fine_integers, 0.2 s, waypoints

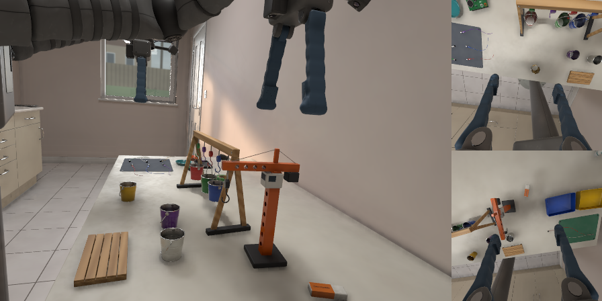R 451 -513 1120, 0 0 -100, -34 -94 0, 124. L 415 35 1107, 0 0 -100, -34 -94 0, 124. Camera 151 -777 1114, 59 79 -18, 81 -58 8
45121,-51254,112018,30930,-5476,19,12400,41460,3549,110696,30929,-5434,8,12400

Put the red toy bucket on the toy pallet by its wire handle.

45126,-51462,112018,30930,-5476,19,12400,41502,3543,110646,30940,-5365,75,8400
